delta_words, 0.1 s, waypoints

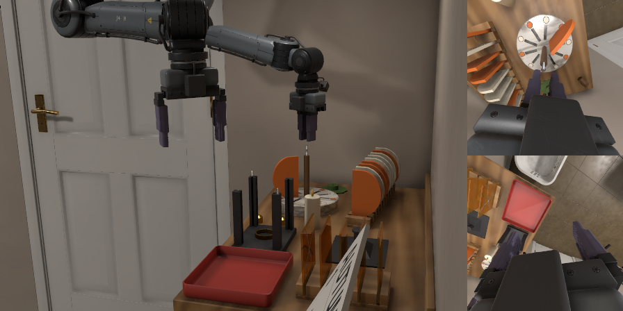R -81 191 972, 0 100 0, -94 0 -34, 94. L 197 303 1500, 0 100 0, -63 0 77, 19. Base. Camera 1310, -1 23 97, 100 3 0

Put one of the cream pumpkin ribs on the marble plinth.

R right 0 L right 62 away 14 ccw 27 B500500500
